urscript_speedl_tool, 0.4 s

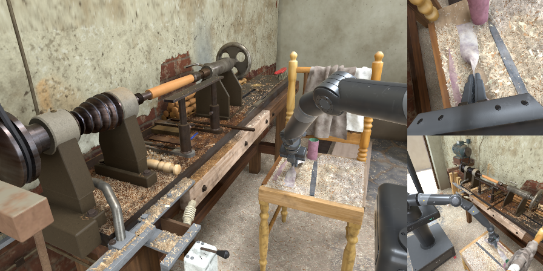R 395 666 1208, 25 87 43, 86 0 -51, 3. Camera 1206, -2 38 93, 100 6 0

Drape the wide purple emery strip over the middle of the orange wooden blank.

speedl(in_tool([0.079, 0.001, -0.208, 0.02, 0.00, -0.02]), a=5)
rq_move(240)
